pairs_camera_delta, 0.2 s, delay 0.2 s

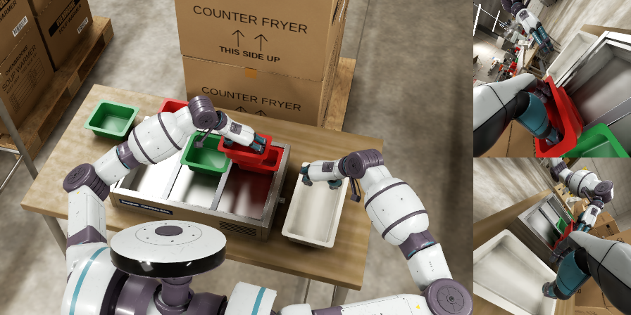R 281 85 1828, 11 34 93, -95 -23 20, 53, tips 21 21 153, 30 95 155, 6 95 154. L 22 -42 1941, 10 28 95, -97 -16 15, 92, tips 19 -9 156, 32 -126 152, 7 -118 158. Base. Camera 1678, -2 -62 -78

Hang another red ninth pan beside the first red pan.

R: position x=+0 y=+0 z=+0 grip=+1 thumb thumb_x=+0 thumb_y=+0 thumb_z=+0 index index_x=+0 index_y=+0 index_z=+0 middle middle_x=+0 middle_y=-1 middle_z=-1 | L: position x=+13 y=+74 z=-33 rotation rx=-0.6 ry=-0.1 rz=-0.4 grip=+27 thumb thumb_x=+0 thumb_y=+33 thumb_z=-8 index index_x=+1 index_y=-14 index_z=-5 middle middle_x=-1 middle_y=-15 middle_z=-3 | base forward=+0 left=+0 turn_left=+0.0
